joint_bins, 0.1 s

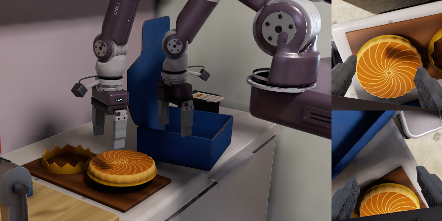R joints -41 60 1 87 -3 34 -36, 412 108 146, -1 -5 -100, -98 19 0, 94. L joints 15 50 7 102 -4 20 -112, 453 302 150, 1 3 -100, 98 -18 1, 94. Torso joints 945. Base. Camera -370 951 555, 66 -68 -30, -71 -70 4

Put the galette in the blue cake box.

125 131 127 123 128 131 134 255 132 130 127 124 130 131 119 255 128 128 128 128
